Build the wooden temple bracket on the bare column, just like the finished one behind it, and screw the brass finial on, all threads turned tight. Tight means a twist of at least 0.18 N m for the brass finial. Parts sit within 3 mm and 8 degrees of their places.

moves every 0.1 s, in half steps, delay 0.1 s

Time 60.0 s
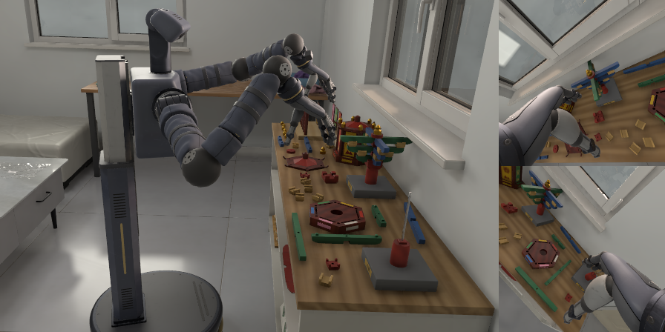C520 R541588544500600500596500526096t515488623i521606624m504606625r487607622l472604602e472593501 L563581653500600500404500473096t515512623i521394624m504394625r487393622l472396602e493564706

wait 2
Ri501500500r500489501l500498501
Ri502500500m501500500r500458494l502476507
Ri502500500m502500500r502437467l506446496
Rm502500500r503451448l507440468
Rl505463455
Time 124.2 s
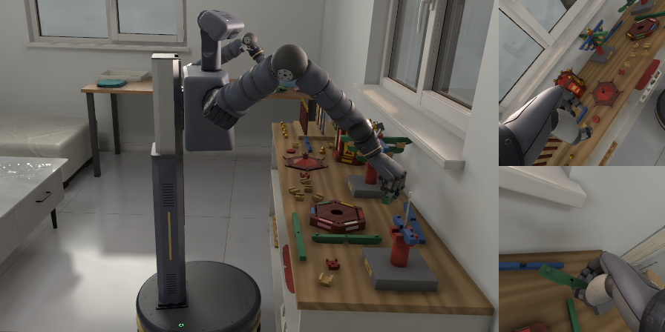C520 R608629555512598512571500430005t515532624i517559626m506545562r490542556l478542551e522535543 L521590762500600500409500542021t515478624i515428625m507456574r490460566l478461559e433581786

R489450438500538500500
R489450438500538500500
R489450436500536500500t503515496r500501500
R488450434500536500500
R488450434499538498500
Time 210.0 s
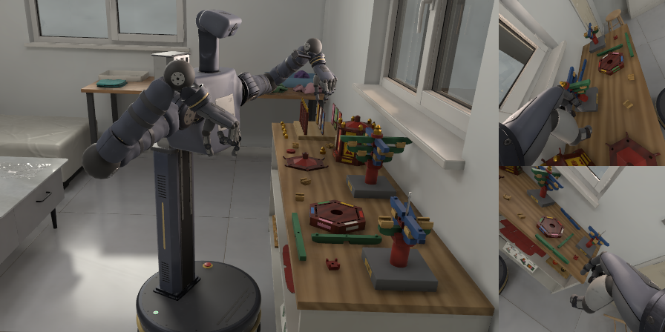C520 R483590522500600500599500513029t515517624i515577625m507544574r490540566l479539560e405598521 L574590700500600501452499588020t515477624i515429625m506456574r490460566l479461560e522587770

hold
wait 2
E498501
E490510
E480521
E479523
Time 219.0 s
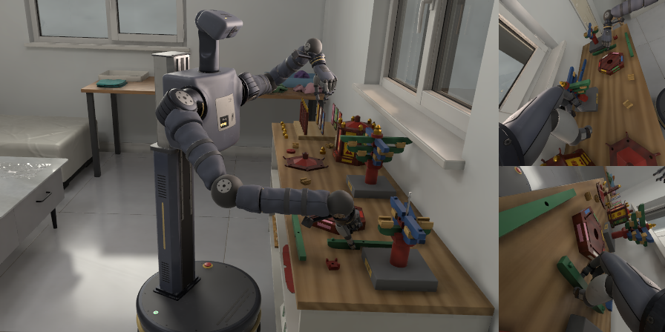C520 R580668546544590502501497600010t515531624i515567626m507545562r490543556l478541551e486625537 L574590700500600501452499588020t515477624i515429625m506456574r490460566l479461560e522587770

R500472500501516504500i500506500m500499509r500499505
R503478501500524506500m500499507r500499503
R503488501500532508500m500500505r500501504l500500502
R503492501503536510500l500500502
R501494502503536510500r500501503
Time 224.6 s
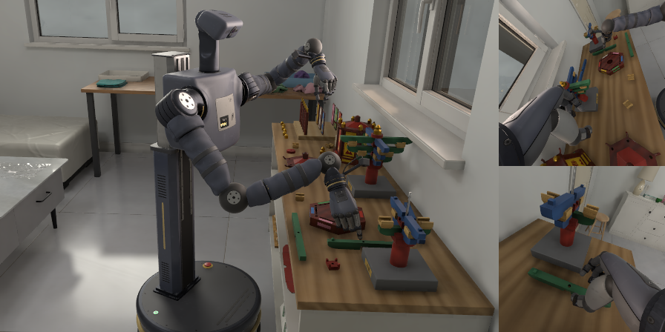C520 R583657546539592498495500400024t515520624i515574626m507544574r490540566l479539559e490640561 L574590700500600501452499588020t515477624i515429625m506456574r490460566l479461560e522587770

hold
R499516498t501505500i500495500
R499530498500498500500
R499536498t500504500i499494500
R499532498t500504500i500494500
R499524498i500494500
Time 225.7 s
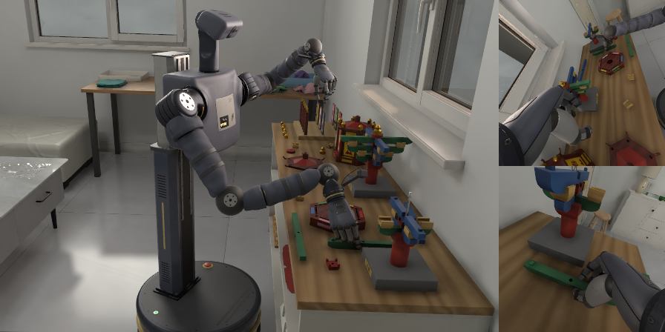C520 R583667546539592498496500400007t515529624i516560626m507544574r490540566l479539559e488643562 L574590700500600501452499588020t515477624i515429625m506456574r490460566l479461560e522587770

Rt500507498i501492497m500500499r500500499l500500499
Rt501513496i502487495m500500497r500500497l500500497
Rt501515496i502486495
R500494500t501515496i502485495m500500497r500500497l501500497
R504470501m500500497r500500497
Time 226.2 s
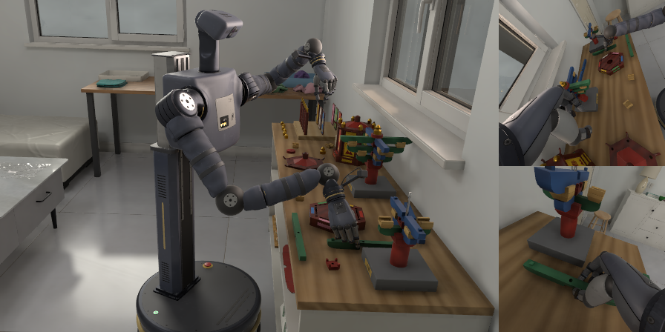C520 R583667545539592498496500400005t515530624i516558625m507544571r490540563l479539557e488643562 L574590700500600501452499588020t515477624i515429625m506456574r490460566l479461560e522587770

R509440501m500500497l501501498
R516414505m500500497r500500497l500500498
R525400507499498498500e544458493
R531394507m500500497r500501497l500500498e550448493
R533396506501500497500e554444498
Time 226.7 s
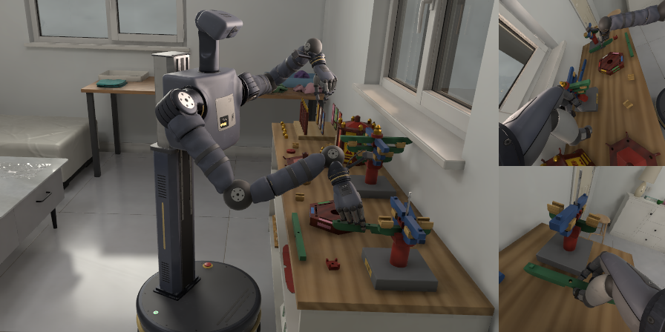C520 R588647547540592498497500400005t515530624i516558626m507544567r491540559l479539554e498634561 L574590700500600501452499588020t515477624i515429625m506456574r490460566l479461560e522587770

R536396508501500497500m500500497l500501498
R535396506499498498500r499501499
R535396498499498498500
R533400486499500496500m500501499r499501499l500501499
R527404466
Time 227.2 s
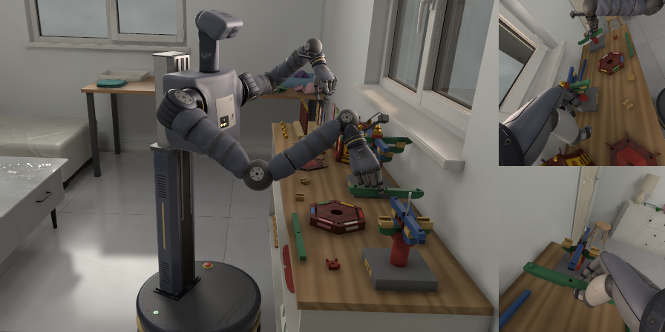C520 R598618547541591499498500400006t515530624i516558626m507544564r490542557l478541551e512615562 L574590700500600501452499588020t515477624i515429625m506456574r490460566l479461560e522588770

R520412444501498497500
R509434422501498497500e505442463
R496456405
R490474399499500496500
R489486403
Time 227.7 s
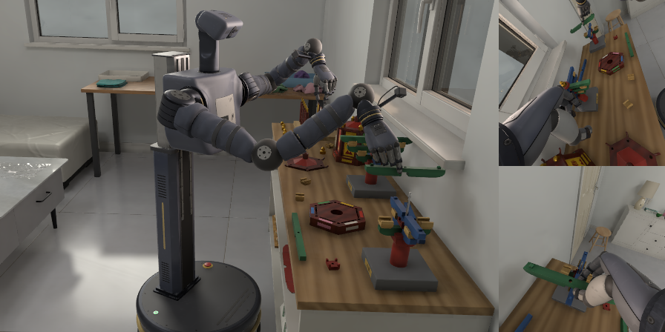C520 R601600528543590500498500400006t515530624i516558626m507545563r490542556l478541551e513601553 L574590700500600501452499588020t515477624i515429625m506456574r490460566l479461560e522588770

R491506423
R494518447499500498500
R496516474
hold
hold
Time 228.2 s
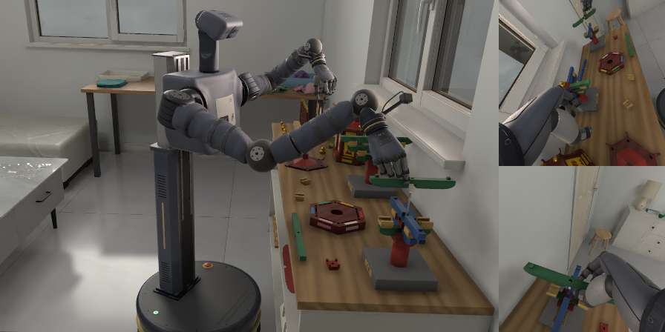C520 R599602512544590500499500400006t515530624i516558626m507545563r490542556l478541551e510602548 L574590700500600501452499588020t515477624i515429625m506456574r490460566l479461560e522588770

hold
R500500500
hold
hold
hold
R499522498
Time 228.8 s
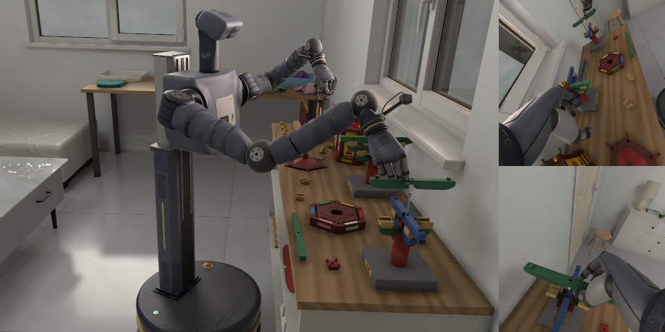C520 R599602512544590499499500400006t515530624i516558626m507545563r490542556l478541551e510602549 L574590700500600501452499588020t515477624i515429625m506456574r490460566l479461560e522588770

R499542498
R499538498
R501520497
R500506500
R498502501
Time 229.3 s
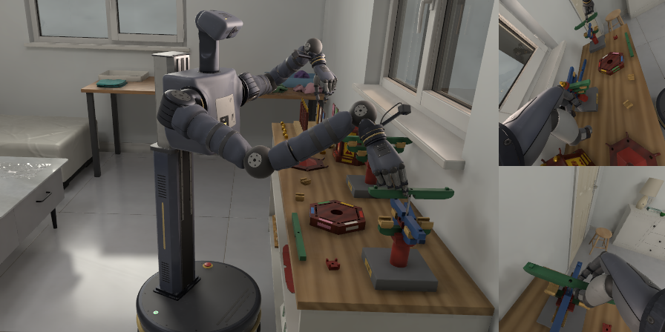C520 R599609512544590499499500400006t515530624i516558626m507545563r490542556l478541551e508606549 L574590700500600501452499588020t515477624i515429625m506456574r490460566l479461560e522588770

hold
hold
hold
R498500501502500499500
R498502501504500499500
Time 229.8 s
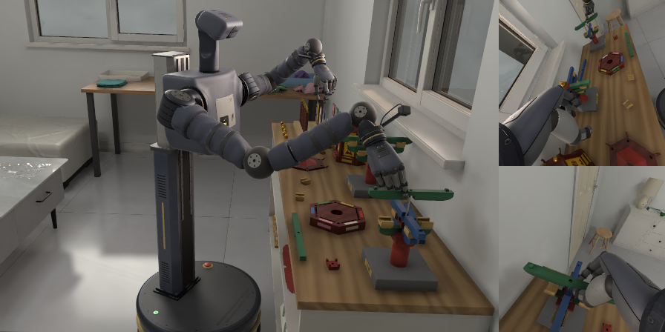C520 R599609512544590500499501400006t515530624i516558626m507545563r490542556l478541551e508606549 L574590700500600501452499588020t515477624i515429625m506456574r490460566l479461560e522588770

R498506501
R500508500
R500510500
R500510500
R500506500
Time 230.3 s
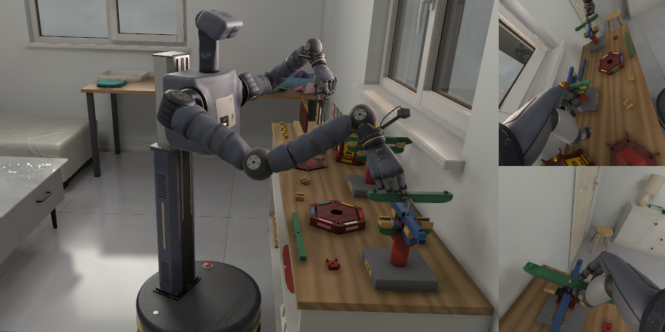C520 R599612512545590501499502400006t515530624i516558626m507545563r490542556l478541551e508608549 L574590700500600501452499588020t515477624i515429625m506456574r490460566l479461560e522588770

hold
R498500501
hold
hold
hold
R500522500t502515496i502486495r500501500
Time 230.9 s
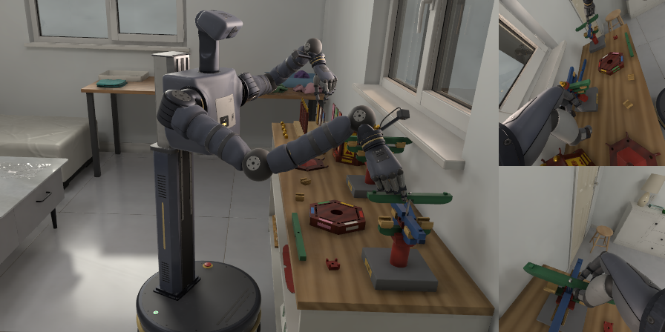C520 R599612512545589501499502400006t515530624i516558626m507545563r490542556l478541551e508608549 L574590700500600501452499588020t515477624i515429625m506456574r490460566l479461560e522588770

R500546500
R499556498e487526498
R499552498
R500536500
R498518501
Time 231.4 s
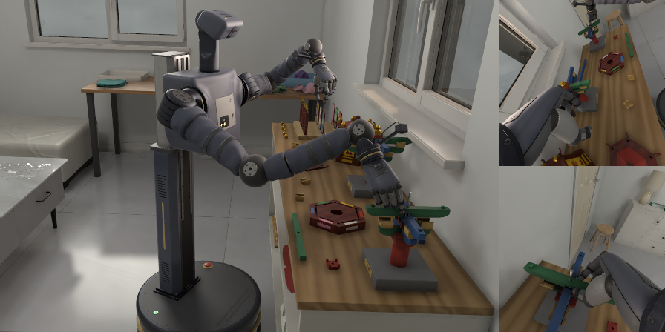C520 R599624512544590501499502400006t515530624i516558626m507545563r490543556l478541551e505615549 L574590700500600501452499588020t515477624i515429625m506456574r490460566l479461560e522587770

R500508500
R500506500500502500500
hold
R498500501
hold
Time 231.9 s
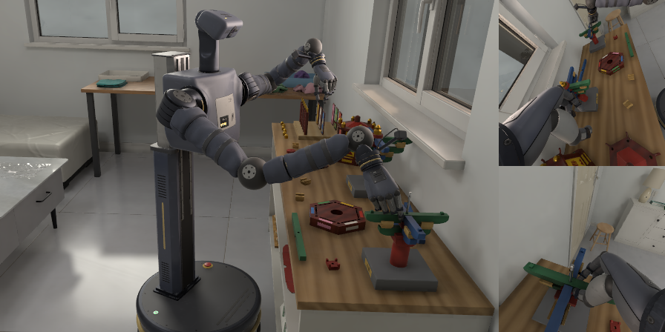C520 R599626512545589501498502400006t515530624i516558626m507545563r490543556l478541551e504615549 L574590700500600501452499588020t515477624i515429625m506456574r490460566l479461560e522587770

hold
R500500500
hold
hold
R500500500t502511497i502489497
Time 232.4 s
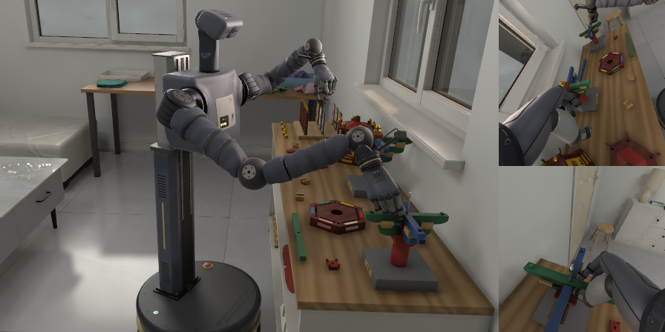C520 R599626512545589501498502400006t515530624i516558626m507545563r490543556l478541551e504615549 L574590700500600501452499588020t515477624i515429625m506456574r490460566l479461560e522587770

R500502500t501504499i501496499
Rt500499500i500501500
Rt500498500i500502500
R500500500t500497500i499503500
R498492501t500496500i499504500
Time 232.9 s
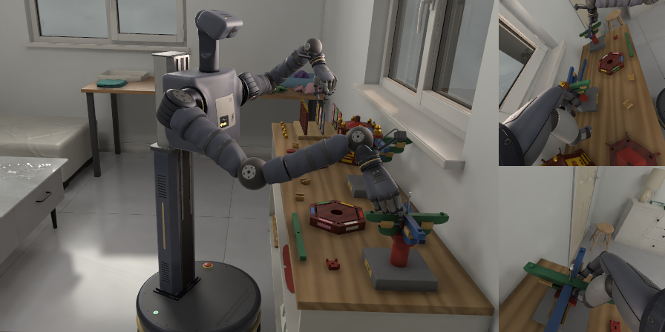C520 R599626512545589501498502400010t515528625i516561626m507545563r490543556l478541551e504615549 L574590700500600501452499588020t515477624i515429625m506456574r490460566l479461560e522587770

R488470502t500489500i499513499m500498503r500499502l500500503
R474450504500498500500t500483500i500520499m500499504r500498506l500499503
R444452509500496500500t500488500m499499508r500499504l501498506
R414470514501494502500i500508500l500499503
R400504514501494502500t500499500m500500506r500500502l500500502e434556470
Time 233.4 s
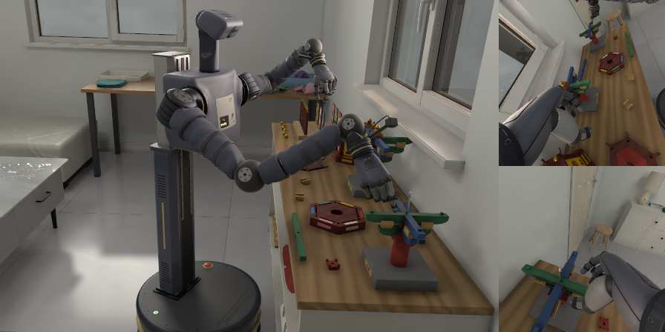C520 R587617514544590502500502400035t515512625i515581625m506543571r490541561l478540556e499619545 L574590700500600501452499588020t515477624i515429625m506456574r490460566l479461560e522587770

R404532513498494501500m500500503l500500502e423564475
R420564512499494503500m500500502r500500502e421568489
R436586511501494502500r500500502e420566499
R452598508501494502500r500500502l501500501e423562507
R464602507500494500500r500500502l501500501e428554510
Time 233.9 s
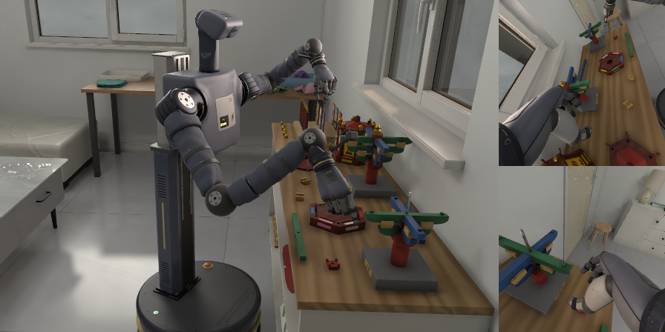C520 R567634517544590503506501400035t515512625i515581625m506543574r490541564l478540558e477637543 L574590700500600501452499588020t515477624i515429625m506456574r490460566l479461560e522587770

R470602505500494500500
R474596504501494502500r500499501l500500501
R482580501r500499501
R490562501498498501500
R497536503
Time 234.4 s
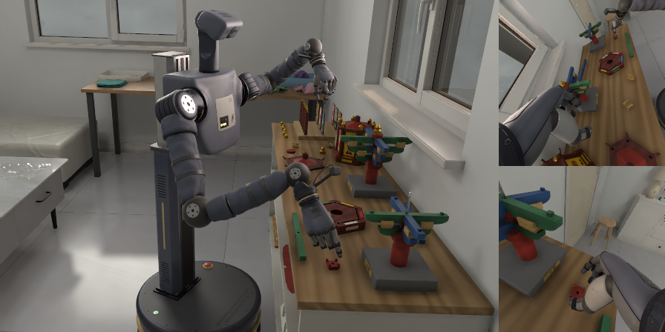C520 R561658518543590504510500400035t515512625i515581625m506543574r490540566l478539559e463646547 L574590700500600501452499588020t515477624i515429625m506456574r490460566l479461560e522588770

hold
R500500500
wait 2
R499514498t500505500i500495500
R499530498
R500536500i500495500
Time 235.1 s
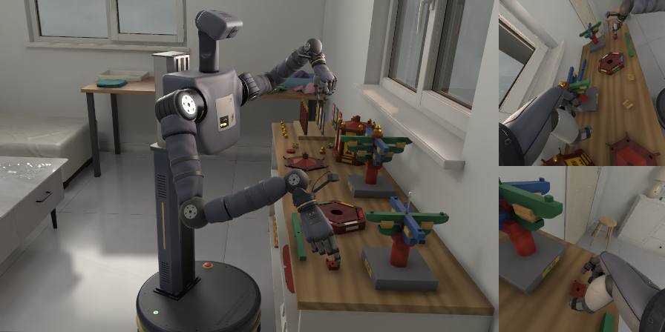C520 R561662518543590504510500400032t515514625i515578626m506543574r490540566l478539559e462648548 L574590700500600501452499588020t515477624i515429625m506456574r490460566l479461560e522588770

R500534500t500504500i500495500e490504503
R500526500t500504500i500494500e492500500
R499516498t500504500i500494500
Rt500505500i500494500
Rt500505500i500494500
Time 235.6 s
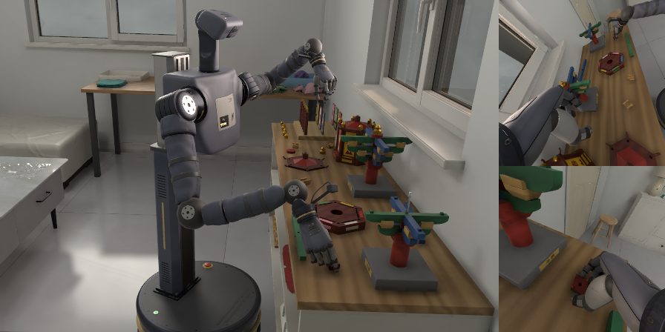C520 R561669518543590504510500401022t515520625i515570626m506543574r490540566l478539559e460648548 L574590700500600501452499588020t515477624i515429625m506456574r490460566l479461560e522587770

Rt500505500i500494500
Rt500501500i500498500
Rt500505499i501495499r500500499
R500496500t500510497i501491497m500500497r500500497l501500498
R501474496t501513497i502488497
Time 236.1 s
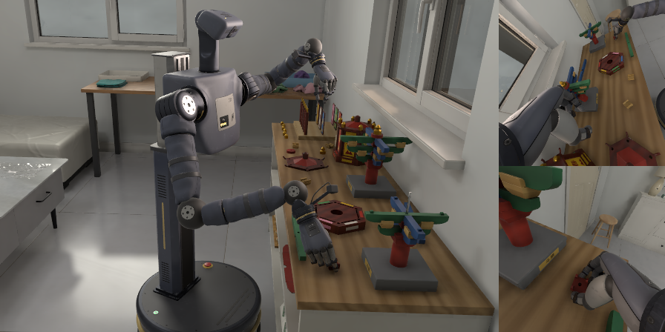C520 R561669518543590504510500401017t515523625i515567626m506543574r490540565l478539559e460648548 L574590700500600501452499588020t515477624i515429625m506456574r490460566l479461560e522587770

R505444490502502499500m500500497r500500497l501500497
R511422480i501488497m500500497r500500497
R516410470500502500500m500500497l501500498
R519408461500504500500m500500497r500500497l500500498
R522408456500504500500e551452468
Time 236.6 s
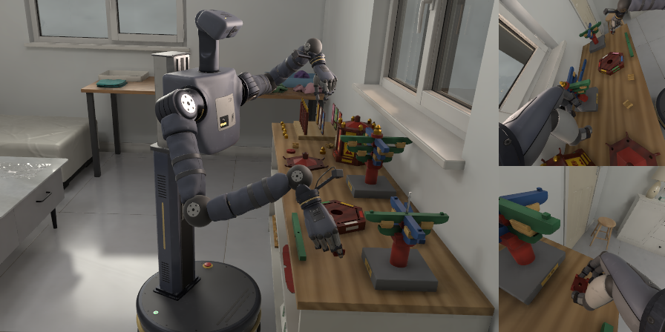C520 R564650513543590504508500400016t515524624i515566626m506543569r490540561l479540556e469641543 L574590700500600501452499588020t515477624i515429625m506456574r490460566l479461560e522587770

R526410456500504500500m500500497r500501497l500500498e551446468
R531412457498504501500
R540412467500504500500m500500497r500501498l500501498
R550414478500504500500
R560418496500504500500
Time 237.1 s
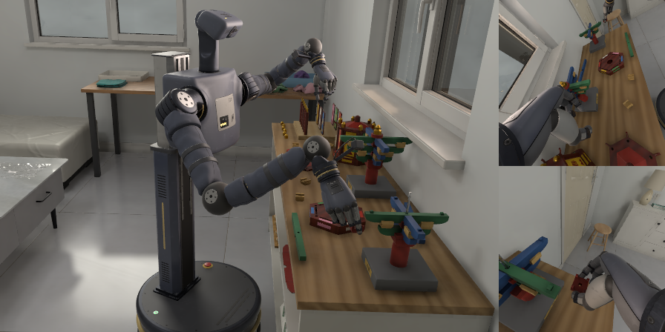C520 R573626502543590503505501400016t515524624i515566626m507544564r490541557l478540553e486625538 L574590700500600501452499588020t515477624i515429625m506456574r490460566l479461560e522587770

R566424509500504500500m500501499r500501499l500501499
R574432521497504499500
R576440531497504499500
R576448537499504498500m500501499r499501499
R572458536500504500500
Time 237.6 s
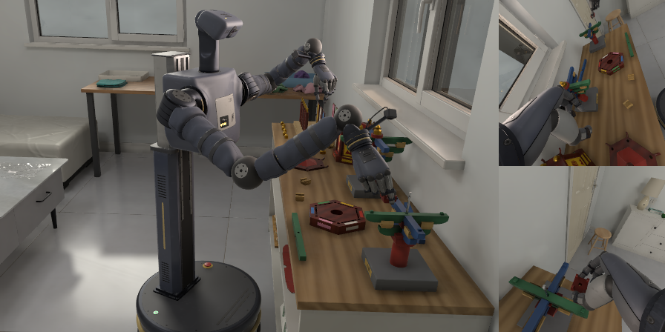C520 R592607507543590501501500400016t515524624i515566626m507544563r490542556l478541551e506606545 L574590700500600501452499588020t515477624i515429625m506456574r490460566l479461560e522587770

R559480530
R544498522
R522506510
R505502503
hold
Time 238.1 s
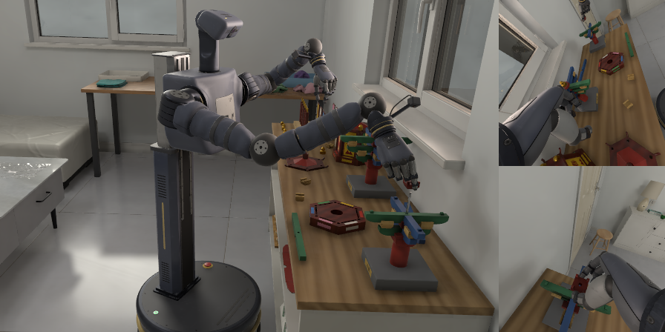C520 R604604513543590500500500400017t515524624i515566626m507545562r490542556l478542551e513597551 L574590700500600501452499588020t515477624i515429625m506456574r490460566l479461560e522587770

R500500500499500498500
hold
hold
hold
R501506497498502501500
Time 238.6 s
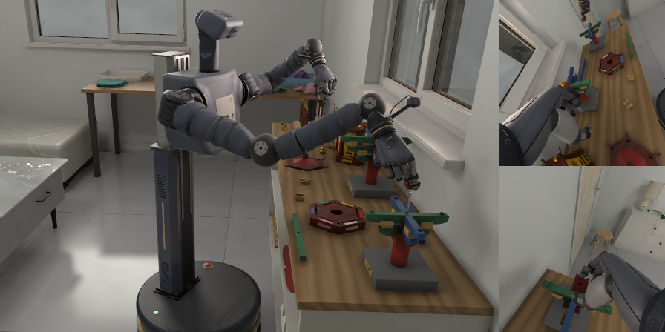C520 R605604513544590500500500400017t515524624i515566626m507545562r490542556l478542551e512598551 L574590700500600501452499588020t515477624i515429625m506456574r490460566l479461560e522587770

R503512497
R501512497
R499512498
R499512498
R500512500
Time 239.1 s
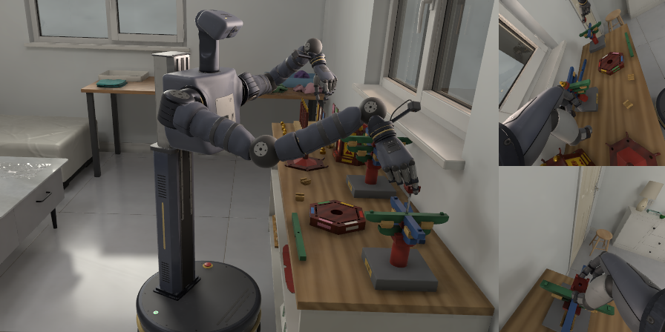C520 R605607512543590499499499400017t515524624i515566626m507545562r490542556l478542551e512599551 L574590700500600501452499588020t515477624i515429625m506456574r490460566l479461560e522587770

hold
hold
hold
hold
hold
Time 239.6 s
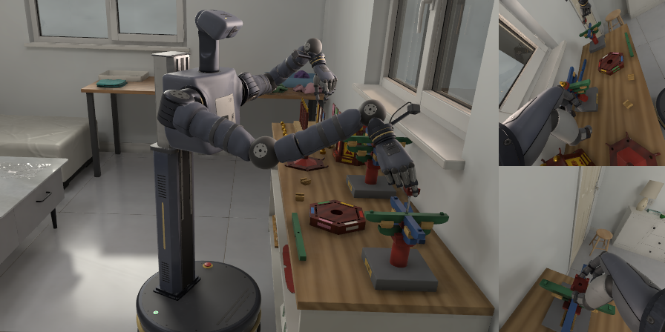C520 R605608512543590499499499400017t515524624i515566626m507545562r490542556l478542551e512600551 L574590700500600501452499588020t515477624i515429625m506456574r490460566l479461560e522587770

R498502501498500494500
R496504499499500490500
R496508499500500492500
R500508500
R500512500
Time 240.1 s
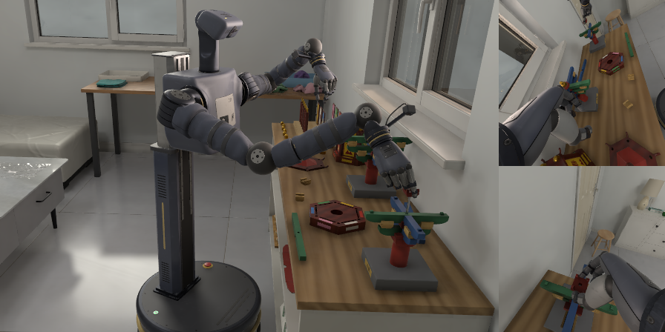C520 R605609512548588498499498400017t515524624i515566626m507545562r490542556l478542551e510604551 L574590700500600501452499588020t515477624i515429625m506456574r490460566l479461560e522587770

R500512500
R500508500
hold
hold
hold
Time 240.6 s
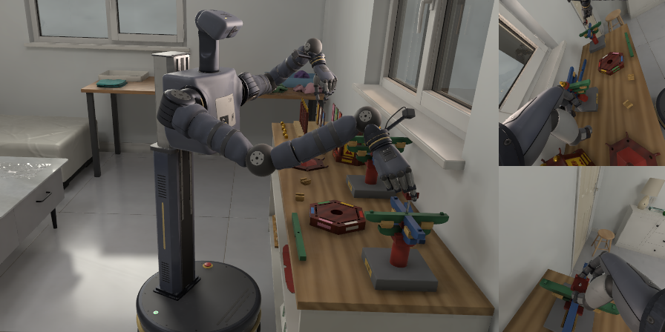C520 R605611512548588498499498400017t515524624i515566626m507545562r490542556l478542551e510605551 L574590700500600501452499588020t515477624i515429625m506456574r490460566l479461560e522587770

hold
R498516501501500502500
R499534503499500503500e492514496
R501542502
R499540498
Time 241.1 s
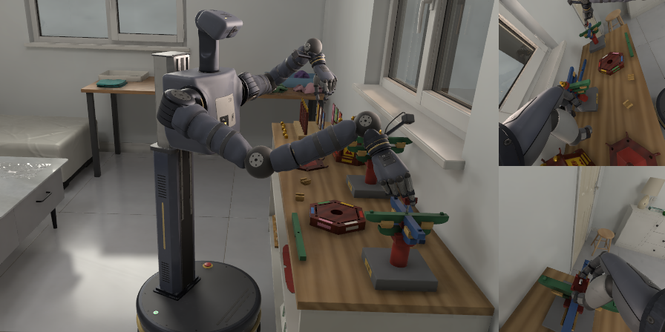C520 R605617513547588497499498400017t515524624i515566626m507545562r490542556l478542551e509608550 L574590700500600501452499588020t515477624i515429625m506456574r490460566l479461560e522587770

R499528498
R500516500
R500508500500498500500
R500508500
R500504500500498500500
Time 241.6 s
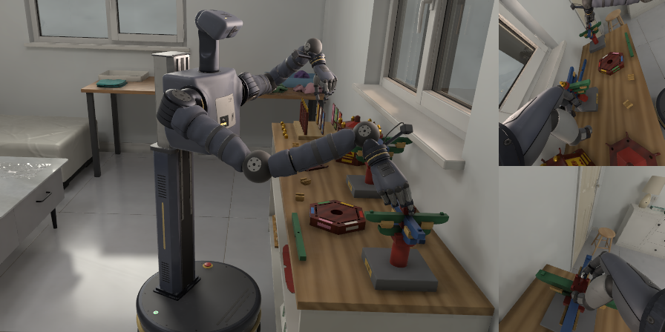C520 R605622512547588498499498400017t515524624i515566626m507545562r490542556l478542551e508610550 L574590700500600501452499588020t515477624i515429625m506456574r490460566l479461560e522587770

hold
hold
hold
hold
Rt500506499i501494499 L497510524501500497500t500510500i499490500
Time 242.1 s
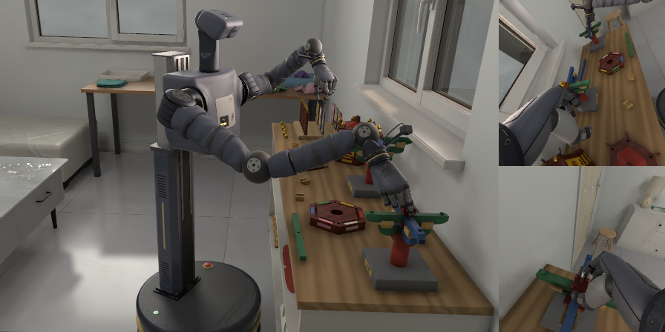C520 R605622513547588498500498400017t515524624i515566626m507545562r490542556l478542551e507611550 L574590700500600501452499588020t515477624i515429625m506456574r490460566l479461560e522587770

R499502498t499500500i500499500 L496522549503500495500
R498500501t500498500i500501500 L495538571505500488500i500492500
Rt500497500i500503500 L492550582509500482500
Rt500496500i500504500 L490556583511500482500e420558504
R498494501t500492500i500509500m500499503r500499502l500500502 L492558582511500482500e422556497
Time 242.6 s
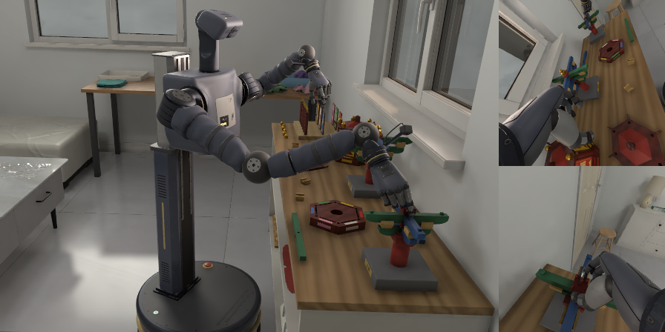C520 R605622513547588498500498400021t515521624i515569626m507545562r490542556l478542551e507611550 L573601719512599507452500588035t515487624i515419625m506456574r490460566l479461560e504599772

R496470499501494502500t500491500m500499506r501497503l500499504 L494560581511500482500e424554490
R487446500501488504500t500496500r500498506l500499503 L496560583511500482500e426550485
R465438500500478506500t500501500m500500506r500499504l501498504 L501558584511500480500e433546481
R440446502499470509500m500500506l501499504 L504558582511500482500e442538480
R423462503499466511500m500499505r500500502l501499503 L512558580511500482500e454536479
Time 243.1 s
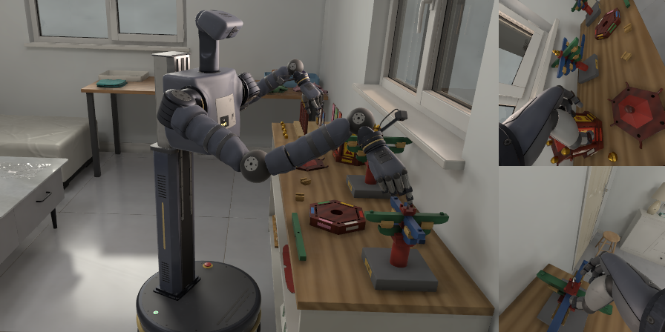C520 R597610513543590505515498401030t515515625i515577626m507544571r490540562l478539557e504610545 L573617743529595516452500588035t515487624i515419625m506456574r490460566l479461560e485612768

R418474504499464511500r500500502 L518558580511502480500e466534479
R416482505499464511500r500500502l500500501 L527558580511502480500e478532482
R414482506497464509500r500500502l500500501 L532556578511500482500e491528484
R414482506497464509500r500500502 L538554576511500482500e502526485
R414484506497464509500 L543554572511500480500e511524488
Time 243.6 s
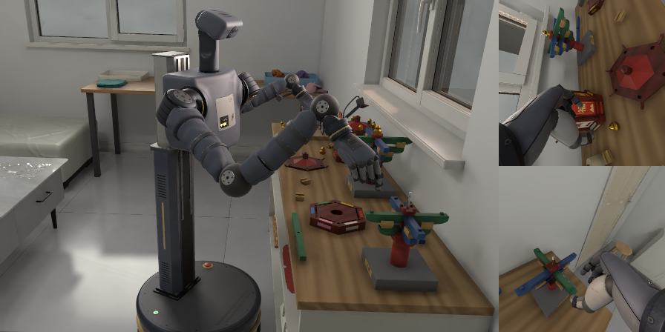C520 R573604515531594514547498412029t515516625i515577626m507543574r490540565l478539559e489616534 L582633765545586524453500588035t515487624i515419625m506456574r490460566l479461560e481621763

R414484506497464509500 L551552570509500482500e523520493
R414484506495466510500e443502465 L555550569509500487500e537512497
R414484506495466510500e426486452 L559550568506500492500e549504504
R412484506495464510500e407472443 L558550566e561496506
R412484506494464508500e397462444 L554552561
